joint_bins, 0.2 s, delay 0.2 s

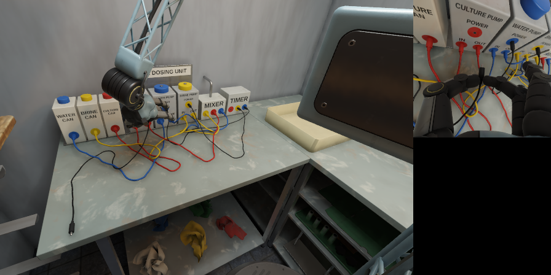R joints 6 76 31 99 61 -62 31, 776 84 925, 49 -44 -75, -31 -90 32, 5, tips 0 -17 159, 30 94 177, 0 11 161, -30 95 176. Torso joints 803. Camera 119 391 1332, 59 -58 -56, -67 -74 7

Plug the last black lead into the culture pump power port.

128 131 129 116 134 133 115 0 128 128 128 128 128 128 128 128 128 128 128 128 128
